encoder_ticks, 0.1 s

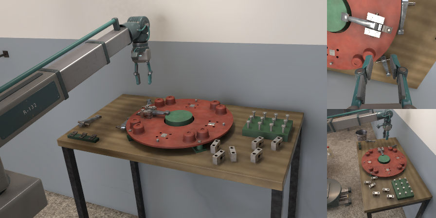R joints 4 99 204 132 -2 -104 -23, 813 -69 985, -9 -3 -100, -31 95 0, 36. Torso joints 597. Camera -374 -805 1468, 80 44 -41, 45 -89 -9
2099,3174,204,132,2022,863,1787,36,597

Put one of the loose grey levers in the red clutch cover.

2066,3128,234,163,2004,887,1722,36,597
